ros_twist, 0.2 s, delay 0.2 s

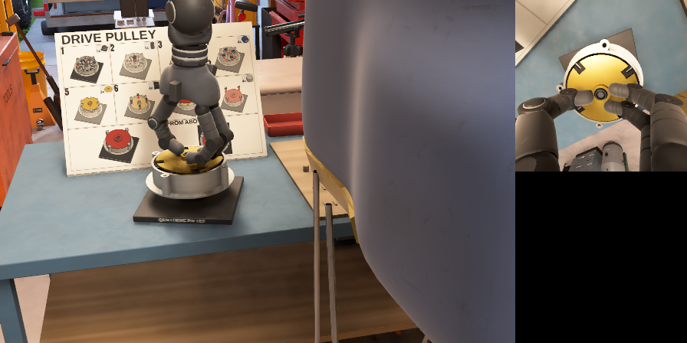R 595 229 93, 7 7 -100, -71 -69 -10, 18, tips 0 -23 159, 15 20 161, -15 16 160. Camera -428 410 534, 87 -26 -42, -30 -95 -2

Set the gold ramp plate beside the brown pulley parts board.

twist: {linear: {x: -0.002, y: 0.002, z: 0.051}, angular: {x: 0.00, y: 0.00, z: 0.00}}
gripper: {position: 0.004}
thumb: {thumb_x: 0.000, thumb_y: 0.000, thumb_z: 0.000}
index: {index_x: 0.000, index_y: 0.000, index_z: 0.000}
middle: {middle_x: 0.000, middle_y: 0.000, middle_z: 0.000}
